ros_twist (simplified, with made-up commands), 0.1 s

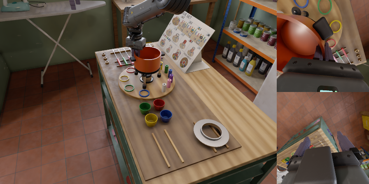R 554 -106 318, 0 0 -100, 0 -100 0, 94. L 147 257 151, -1 0 -100, 92 -39 0, 9. Base. Camera 95 1215 735, 3 -76 -65, -100 -4 0

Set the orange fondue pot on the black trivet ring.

right_twist: {linear: {x: 0.000, y: 0.000, z: 0.000}, angular: {x: 0.00, y: 0.00, z: 0.00}}
right_gripper: {position: 0.094}
left_twist: {linear: {x: -0.002, y: 0.001, z: -0.036}, angular: {x: -0.03, y: -0.04, z: 0.00}}
left_gripper: {position: 0.021}
cmd_vel: {linear: {x: 0.000, y: 0.000}, angular: {z: 0.00}}
